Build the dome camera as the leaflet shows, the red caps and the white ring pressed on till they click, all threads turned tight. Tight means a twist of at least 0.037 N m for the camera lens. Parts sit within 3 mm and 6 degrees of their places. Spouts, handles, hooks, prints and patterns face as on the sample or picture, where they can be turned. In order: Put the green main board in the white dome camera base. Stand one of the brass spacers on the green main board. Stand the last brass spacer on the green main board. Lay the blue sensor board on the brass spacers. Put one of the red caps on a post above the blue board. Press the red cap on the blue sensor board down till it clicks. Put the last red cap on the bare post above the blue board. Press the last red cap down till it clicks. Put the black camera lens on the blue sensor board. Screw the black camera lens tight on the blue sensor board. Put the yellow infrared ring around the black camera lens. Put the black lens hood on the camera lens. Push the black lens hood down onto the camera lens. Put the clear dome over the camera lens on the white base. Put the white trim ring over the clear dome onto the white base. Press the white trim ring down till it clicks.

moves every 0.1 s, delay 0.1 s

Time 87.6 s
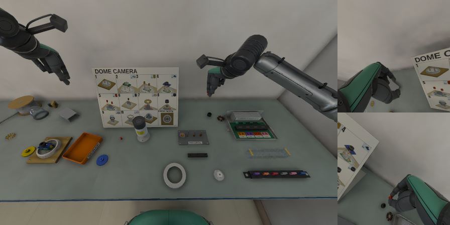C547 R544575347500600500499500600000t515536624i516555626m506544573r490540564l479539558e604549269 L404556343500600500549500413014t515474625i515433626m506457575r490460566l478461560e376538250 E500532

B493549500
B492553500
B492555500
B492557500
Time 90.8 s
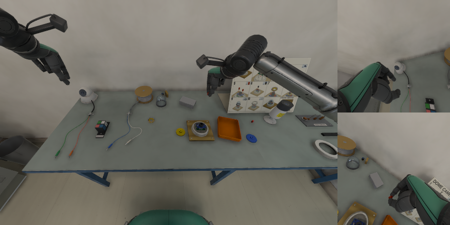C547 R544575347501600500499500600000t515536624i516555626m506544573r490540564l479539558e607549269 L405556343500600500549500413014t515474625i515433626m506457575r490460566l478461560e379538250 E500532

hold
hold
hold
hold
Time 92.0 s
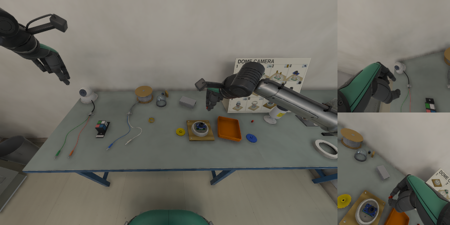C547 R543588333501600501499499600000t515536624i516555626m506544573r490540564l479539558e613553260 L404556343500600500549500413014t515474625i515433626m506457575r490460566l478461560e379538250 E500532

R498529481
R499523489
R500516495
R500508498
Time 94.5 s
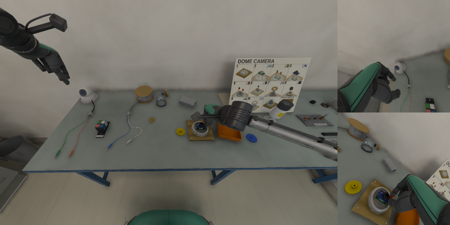C547 R542602327502600508499492600000t515536624i516555626m506544573r490540564l479539558e615557254 L404556343500600500549500413014t515474625i515433626m506457575r490460566l478461560e379538250 E500532

R500502500
R500502500
R500502500
hold
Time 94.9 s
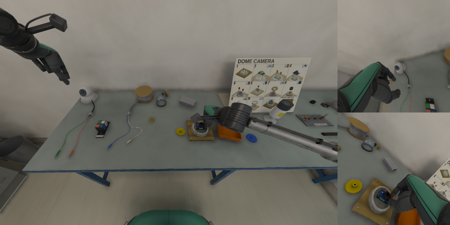C547 R542603327502600508499492600000t515536624i516555626m506544573r490540564l479539558e615557254 L404555343500600500549500413014t515474625i515433626m506457575r490460566l478461560e379538250 E500532

hold
hold
hold
hold
hold
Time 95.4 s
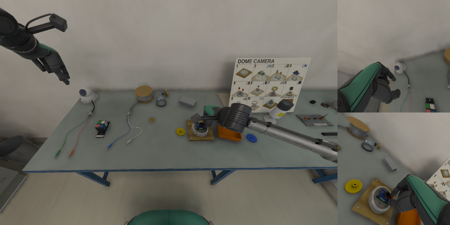C547 R542604327502600508499492600000t515536624i516555626m506544573r490540564l479539558e615557254 L404556343500600500549500413014t515474625i515433626m506457575r490460566l478461560e379538250 E500532

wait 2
R500499500t501501500i500499500
Rt500501500i500499500
R500499500t500499500i500501500
R500498500t500498500i500502500
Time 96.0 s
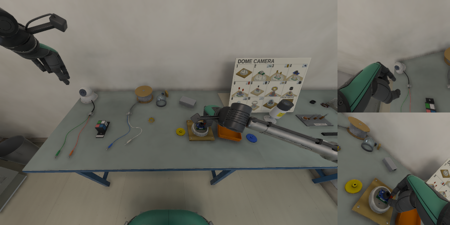C547 R542603327502600508499492600000t515535625i516556626m506544573r490540564l479539558e615557254 L404556343500600500549500413014t515474625i515433626m506457575r490460566l478461560e379538250 E500532

R500494500498501500500t500497500i500503500
R500490500497500500500t500497500i499503500
R500489497496500501500t500497500i499506500m500500501r500500501l500500501
R500490492496500501500
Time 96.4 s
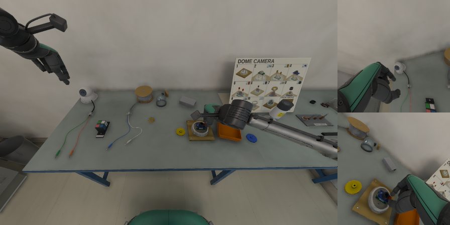C547 R542601327502600505500495600004t514532625i516558626m506544573r490540564l479539558e615556255 L404556342500600500549500413014t515474625i515433626m506457575r490460566l478461560e379538250 E500532

R500495490496500501500i500503500m500500501l500500502
R501500491497500501500m500500501r500500501
R501501494
hold
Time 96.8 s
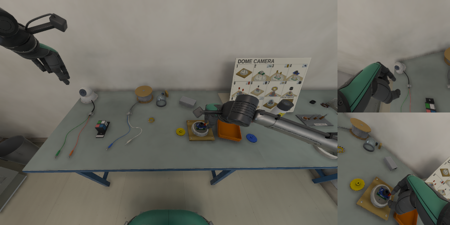C547 R542599323501600500500500600007t515531625i516562626m506544574r490540566l479539559e616555254 L404556343500600500549500413014t515474625i515433626m506457575r490460566l478461560e379538250 E500532

hold
R500500500
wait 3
R500504500
R501507499499499501500
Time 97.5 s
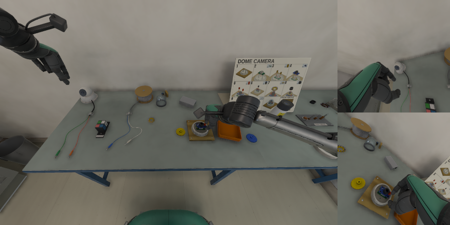C547 R542600322501600500500500600007t515531625i516562626m506544574r490540566l479539560e616555254 L404556343500600500549500413014t515474625i515433626m506457575r490460566l478461560e379538250 E500532

R501508499
R501511498498500500500
R501513497496501499500i499501500
R501516496i499502500
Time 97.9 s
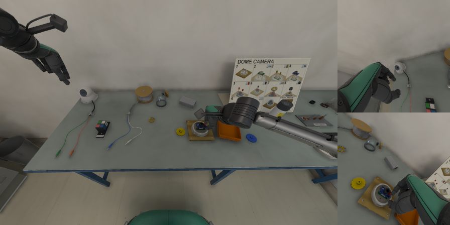C547 R542600323500600500499500600006t515531625i516561625m506544574r490540566l479539560e616555254 L405556343500600500549500413014t515474625i515433626m506457575r490460566l478461560e379538251 E500532

R502519495496500499500
R502520495495500499500i499503501
R502520495
R502519495
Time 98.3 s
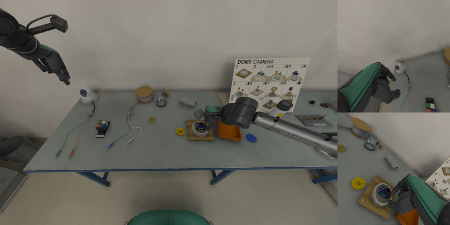C547 R543601324500600500500500600007t515531625i516561624m506544574r490540566l479539560e616556255 L405556343500600500549500413014t515474625i515433626m506457575r490460566l478461560e379538251 E500532

R502515496496500499500
R501510497497500499500
R501503498498500500500
R501498499499500500500
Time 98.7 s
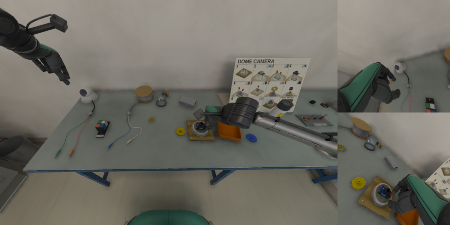C547 R542600322500600500499500600007t515531625i515563625m506544574r490540566l479539560e616555254 L404556343500600500550500413014t515474625i515433626m506457575r490460566l478461560e379538251 E500532

R501497500i499502501
R500498500500500500500
Ri500499500
R500500500
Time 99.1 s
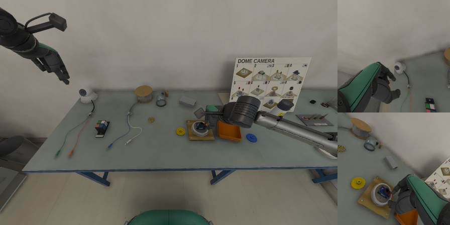C547 R542600322500600500499500600008t515531625i515564626m506544574r490540566l479539560e616555253 L404555342500600500549500413014t515474625i515433626m506457575r490460566l478461560e379538250 E500532

R501498500t500499500i500499499
R504491501500501500500
R509485502500503500500
R524486506500508500500i500501500
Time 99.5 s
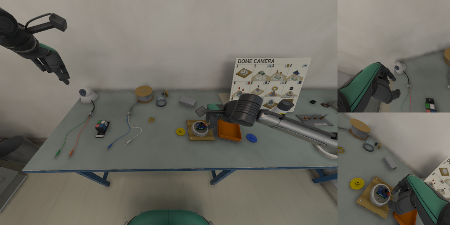C547 R544596323500600500501500600008t514530625i515563625m506544574r490540566l479539560e617554253 L404555342500600500549500413014t515474625i515433626m506457575r490460566l478461560e379538250 E500532

R540491510500512500500
R549498512500515500500e513483482
R551503512500516500500
R550506512500518500500
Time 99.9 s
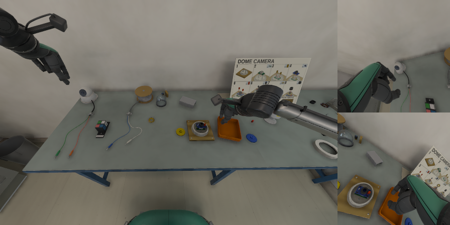C547 R563595328500600500522500598009t514530625i515563625m506544574r490540566l479539560e622548246 L404556343500600500549500413014t515474625i515433626m506457575r490460566l478461560e379538250 E500532

R549507512500519500500
R549507512500519500500
R549506512500518500500
R549506512500518500500
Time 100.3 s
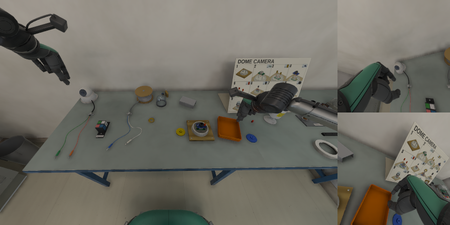C547 R585598333499600500548500588009t514530625i515563625m506544574r490540566l479539560e624545242 L404556343500600500549500413014t515474625i515433626m506457575r490460566l478461560e379538250 E500532

R550508512500517499500
R548509512500515499500
R543510511500513500500
R531510508500509500500
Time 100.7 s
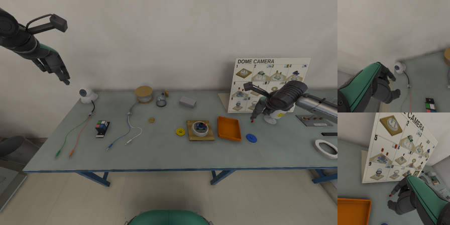C547 R605602338499600499567501574009t514530625i515563625m506544574r490540566l479539560e624546242 L404556343500600500549500413014t515474625i515433626m506457575r490460566l478461560e379538250 E500532

R518509504500505499500
R508506501
R502502500
hold
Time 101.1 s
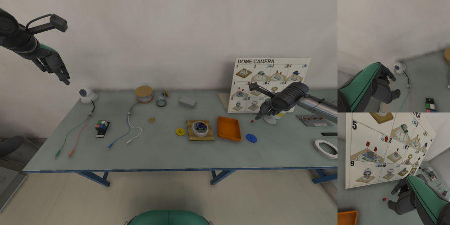C547 R610604340500600499570500571009t514530625i515563625m506544574r490540566l479539560e624547242 L404556343500600500549500413014t515474625i515433626m506457575r490460566l478461560e379538250 E500532

hold
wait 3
R498507501501501500500
R498514502e499501503
R499518501e499503502
